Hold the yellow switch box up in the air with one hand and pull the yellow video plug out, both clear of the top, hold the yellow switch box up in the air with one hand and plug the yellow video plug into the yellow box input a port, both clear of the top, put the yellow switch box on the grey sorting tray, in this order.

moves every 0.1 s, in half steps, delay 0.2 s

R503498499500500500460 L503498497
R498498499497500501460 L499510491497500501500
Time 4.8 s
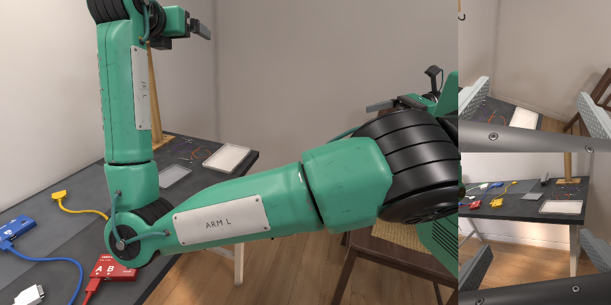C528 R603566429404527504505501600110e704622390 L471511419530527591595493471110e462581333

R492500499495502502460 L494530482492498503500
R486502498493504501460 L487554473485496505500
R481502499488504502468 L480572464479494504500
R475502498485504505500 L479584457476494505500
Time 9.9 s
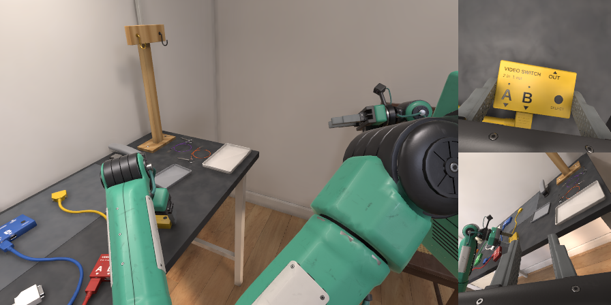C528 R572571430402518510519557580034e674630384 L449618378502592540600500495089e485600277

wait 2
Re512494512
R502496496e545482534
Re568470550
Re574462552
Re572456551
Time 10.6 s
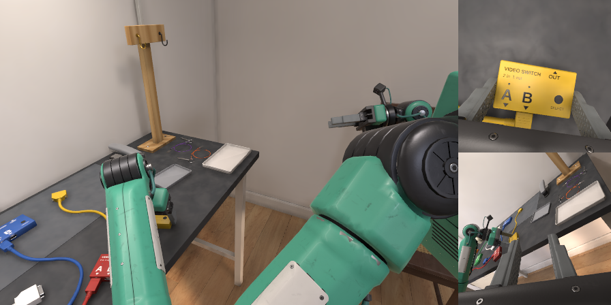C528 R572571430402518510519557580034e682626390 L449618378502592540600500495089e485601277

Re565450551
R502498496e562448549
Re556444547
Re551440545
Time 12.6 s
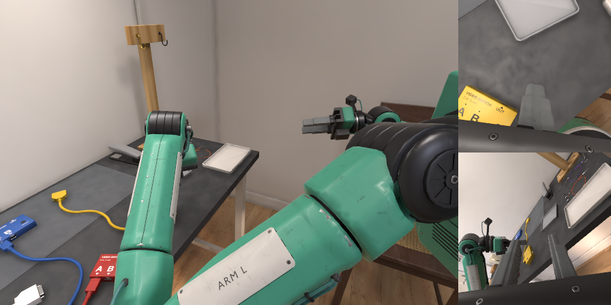C528 R552575431402516513521577561034e684615405 L461602398493592539595495531000e472593293

L475498446503522503540
L469500435500528504540
L466500430500530506540
L469500435500528504540
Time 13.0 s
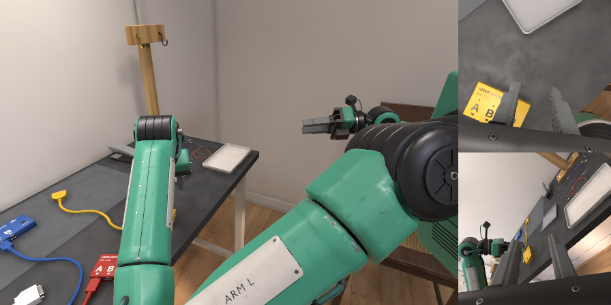C528 R552575431402516513521577561034e684615405 L456603387497592540599497514064e477596285

L474500448501524503526
L482500464501516503500
L493498480
L500498494499502502500
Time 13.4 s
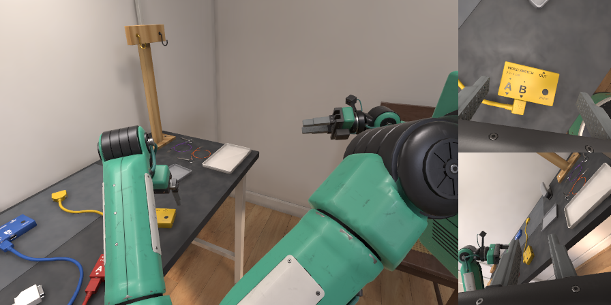C528 R552575431402516513521577561034e684615405 L450603375502591541600500497110e482598278

hold
hold
L502514501
L503534503
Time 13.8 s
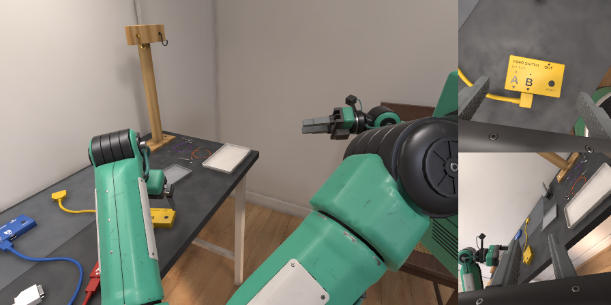C528 R552575431402516513521577561034e684615405 L450603375502591541600500496110e482598278

L502546510
L503550514
L503542514
L504530512500500500500
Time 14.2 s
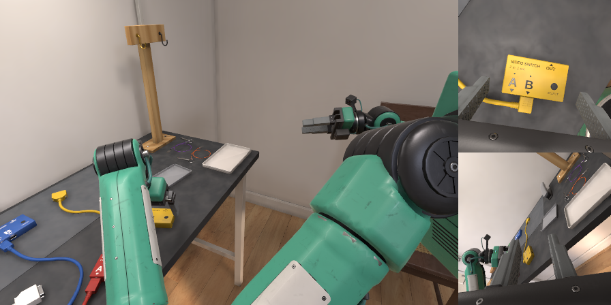C528 R552575431402516513521577561034e684615405 L450613377502591541600500496110e484600277

L504514506
hold
L501498498
L501498498500500500460
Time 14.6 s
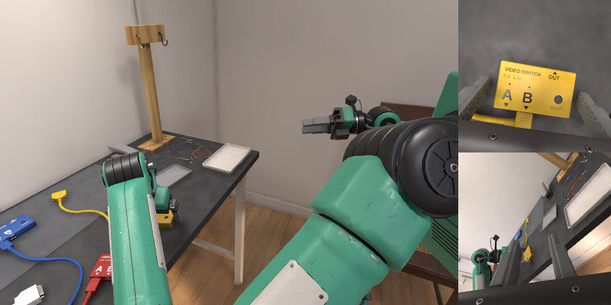C528 R552575431402516513521577561034e684615405 L450618379502591540600500496110e485601277

L501498498500500500460
L503496499500500500460
L503496499500500500490
L501496498500500500490
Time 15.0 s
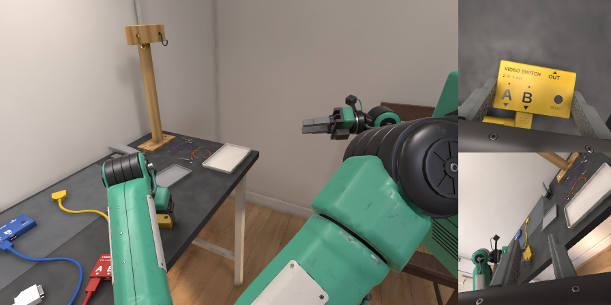C528 R552575431402516513521577561034e684615405 L450618379502591540600500496089e485601277

L501496498502500501490
hold
L503498499500500500500
hold
hold
